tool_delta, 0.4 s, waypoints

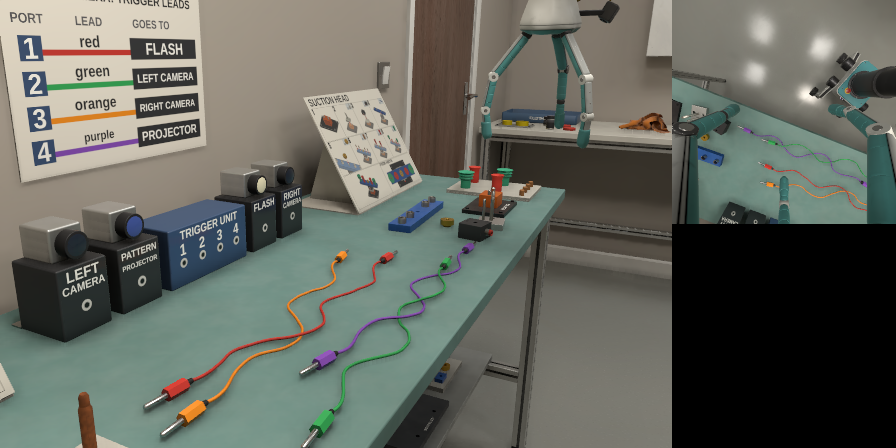R 319 118 931, 4 100 6, -60 7 -80, 151, tips 0 -82 200, 71 41 200, -71 41 200. Base. Camera 371, 0 28 96, 100 0 0

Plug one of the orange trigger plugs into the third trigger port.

R484552517518495463466t500519500i485490500m515490500 B500500500
